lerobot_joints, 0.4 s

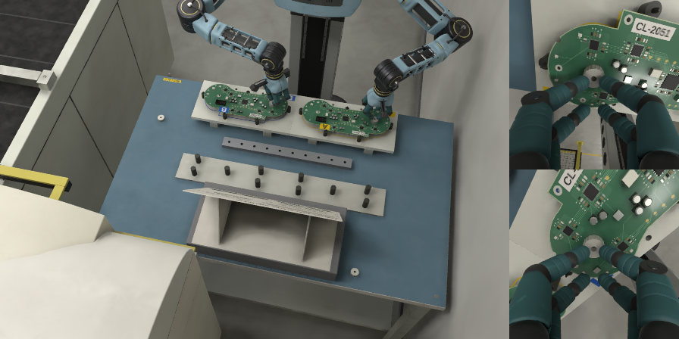R joints 79 34 -91 110 83 -84 -145, 397 -63 86, -6 6 -100, -75 -66 0, 9, tips 18 -12 130, 19 13 131, -19 12 131, -19 -12 131. L joints 34 62 -40 119 73 -101 147, 388 275 87, -9 -2 -100, 21 -98 0, 9, tips 19 13 131, 19 -13 131, -19 -12 131, -19 12 131. Torso joints 739. Base. Camera 1506 157 1526, -49 -14 -86, -23 97 -3
{"right_j1.pos": 78.7, "right_j2.pos": 33.9, "right_j3.pos": -90.9, "right_j4.pos": 109.8, "right_j5.pos": 82.7, "right_j6.pos": -83.7, "right_j7.pos": -145.3, "right_grip.pos": 8, "right_thumb_x.pos": 18.4, "right_thumb_y.pos": -11.9, "right_thumb_z.pos": 130.5, "right_index_x.pos": 18.6, "right_index_y.pos": 12.8, "right_index_z.pos": 130.8, "right_middle_x.pos": -18.6, "right_middle_y.pos": 12.2, "right_middle_z.pos": 131.1, "right_ring_x.pos": -18.6, "right_ring_y.pos": -12.4, "right_ring_z.pos": 131.1, "left_j1.pos": 34.1, "left_j2.pos": 62.1, "left_j3.pos": -40.0, "left_j4.pos": 118.6, "left_j5.pos": 73.0, "left_j6.pos": -101.3, "left_j7.pos": 147.0, "left_grip.pos": 8, "left_thumb_x.pos": 18.7, "left_thumb_y.pos": 12.6, "left_thumb_z.pos": 131.2, "left_index_x.pos": 18.6, "left_index_y.pos": -12.8, "left_index_z.pos": 131.0, "left_middle_x.pos": -18.6, "left_middle_y.pos": -12.1, "left_middle_z.pos": 131.1, "left_ring_x.pos": -18.6, "left_ring_y.pos": 12.3, "left_ring_z.pos": 131.0, "t1.pos": 738.8, "forward.pos": 0.0, "left.pos": 0.0, "turn_left.pos": 0.0}

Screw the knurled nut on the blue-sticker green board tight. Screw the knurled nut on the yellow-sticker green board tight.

{"right_j1.pos": 76.5, "right_j2.pos": 33.7, "right_j3.pos": -89.1, "right_j4.pos": 109.4, "right_j5.pos": 76.8, "right_j6.pos": -82.9, "right_j7.pos": -85.5, "right_grip.pos": 9, "right_thumb_x.pos": 18.2, "right_thumb_y.pos": -13.1, "right_thumb_z.pos": 131.5, "right_index_x.pos": 18.6, "right_index_y.pos": 13.0, "right_index_z.pos": 130.8, "right_middle_x.pos": -18.6, "right_middle_y.pos": 12.2, "right_middle_z.pos": 131.2, "right_ring_x.pos": -18.6, "right_ring_y.pos": -13.0, "right_ring_z.pos": 131.0, "left_j1.pos": 38.5, "left_j2.pos": 63.4, "left_j3.pos": -45.8, "left_j4.pos": 117.9, "left_j5.pos": 69.8, "left_j6.pos": -101.3, "left_j7.pos": 87.6, "left_grip.pos": 8, "left_thumb_x.pos": 18.7, "left_thumb_y.pos": 12.2, "left_thumb_z.pos": 130.7, "left_index_x.pos": 18.6, "left_index_y.pos": -12.6, "left_index_z.pos": 130.7, "left_middle_x.pos": -18.6, "left_middle_y.pos": -12.1, "left_middle_z.pos": 131.2, "left_ring_x.pos": -18.6, "left_ring_y.pos": 12.6, "left_ring_z.pos": 131.1, "t1.pos": 738.2, "forward.pos": -0.1, "left.pos": -0.1, "turn_left.pos": 0.0}
